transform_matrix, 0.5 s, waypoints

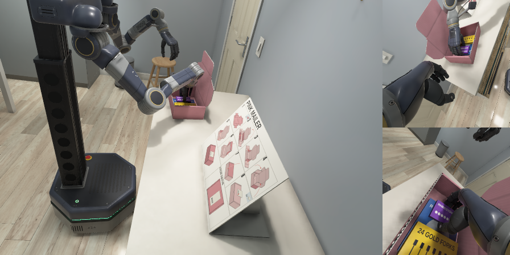R 496 33 33, 0 0 -100, -2 100 0, 48, tips 14 13 124, 21 76 126, 4 76 126, -13 77 122, -28 72 109. L 419 266 182, 0 0 -100, -71 71 0, 44, tips 15 -17 125, 21 -76 126, 4 -76 125, -13 -77 121, -27 -79 110. Base. Camera 249 -1131 660, 22 80 -56, 97 -17 15
right matrix: -1.000 -0.019 0.000 0.496 -0.019 1.000 -0.002 0.033 0.000 -0.002 -1.000 0.033; gripper: 0.048; thumb: 0.014 0.013 0.124; index: 0.021 0.076 0.126; middle: 0.004 0.076 0.126; ring: -0.013 0.077 0.122; little: -0.028 0.072 0.109
left matrix: -0.708 -0.707 0.000 0.419 -0.707 0.708 0.000 0.266 0.000 0.000 -1.000 0.182; gripper: 0.044; thumb: 0.015 -0.017 0.125; index: 0.021 -0.076 0.126; middle: 0.004 -0.076 0.125; ring: -0.013 -0.077 0.121; little: -0.027 -0.079 0.110
base: 0.000 0.000 0.000

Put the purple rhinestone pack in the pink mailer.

right matrix: -1.000 -0.019 0.000 0.497 -0.019 1.000 -0.002 0.033 0.000 -0.002 -1.000 0.034; gripper: 0.067; thumb: 0.014 0.004 0.124; index: 0.021 0.088 0.126; middle: 0.004 0.089 0.126; ring: -0.013 0.088 0.122; little: -0.027 0.088 0.109
left matrix: -0.708 -0.707 0.000 0.419 -0.707 0.708 0.001 0.266 -0.001 0.001 -1.000 0.182; thumb: 0.015 -0.017 0.124; index: 0.020 -0.076 0.125; ring: -0.013 -0.076 0.121
